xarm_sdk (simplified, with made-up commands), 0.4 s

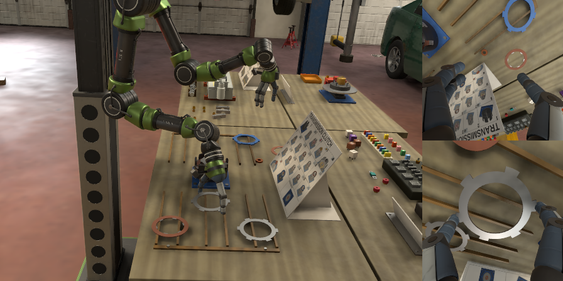R 356 -392 886, 0 -1 -100, -46 89 -1, 126, tips 0 -69 145, 12 77 144, -12 104 128. L 586 106 1092, -1 0 -100, 65 76 -1, 92, tips 0 53 146, 12 -56 147, -12 -57 147. Base. Camera 293 -1649 1650, 3 92 -40, 100 -1 5
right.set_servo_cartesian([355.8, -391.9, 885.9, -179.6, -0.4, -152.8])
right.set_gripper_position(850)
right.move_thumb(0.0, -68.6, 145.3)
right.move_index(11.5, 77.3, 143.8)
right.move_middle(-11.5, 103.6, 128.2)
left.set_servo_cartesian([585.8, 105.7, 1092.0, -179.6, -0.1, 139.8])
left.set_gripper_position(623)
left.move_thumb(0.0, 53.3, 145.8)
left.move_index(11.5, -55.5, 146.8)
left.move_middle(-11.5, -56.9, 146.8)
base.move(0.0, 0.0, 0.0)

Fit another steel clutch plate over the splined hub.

right.set_servo_cartesian([358.5, -281.5, 920.4, -179.9, 0.1, -141.8])
right.move_thumb(0.0, -56.8, 148.3)
right.move_index(11.5, 59.7, 149.1)
right.move_middle(-11.5, 103.8, 128.0)
left.set_servo_cartesian([585.9, 105.8, 1092.0, -179.6, -0.1, 139.8])
left.set_gripper_position(391)
left.move_thumb(0.0, 33.8, 131.2)
left.move_index(11.5, -36.9, 137.7)
left.move_middle(-11.5, -38.5, 139.6)
base.move(0.0, -0.1, 0.0)
